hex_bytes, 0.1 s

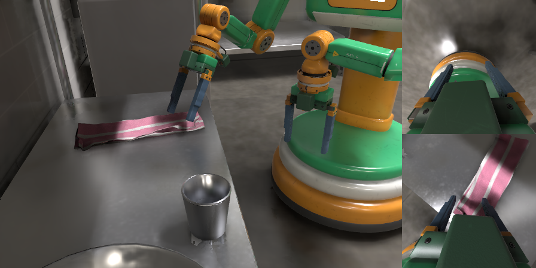R -60 338 714, -37 85 -38, -64 6 76, 64. L 229 416 688, 0 100 0, -77 0 64, 80. Camera 682, -2 49 87, 100 4 0

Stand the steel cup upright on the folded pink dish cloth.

88870E7FD8478677A63BF800800800800800800000
